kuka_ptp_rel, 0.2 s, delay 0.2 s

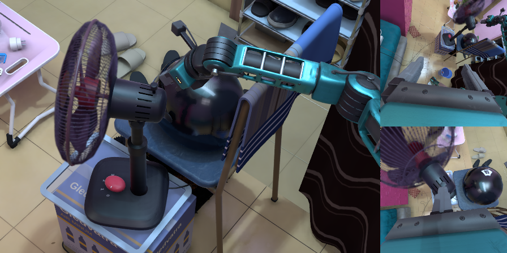R joints 15 81 -6 69 -119 60 28, 446 -731 919, 45 -43 -78, -69 -72 0, 0. L joints 61 32 -31 130 -97 90 43, 373 35 1076, 27 -70 -66, -69 -62 38, 94. Torso joints 137. Camera 567 208 1986, -12 -59 -80, -99 13 5

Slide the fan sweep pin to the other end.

R: PTP_REL {A1 12.47, A2 -6.24, A3 -4.59, A4 -7.41, A5 -5.29, A6 1.88, A7 -6.35}
R: GRIP(0.5)
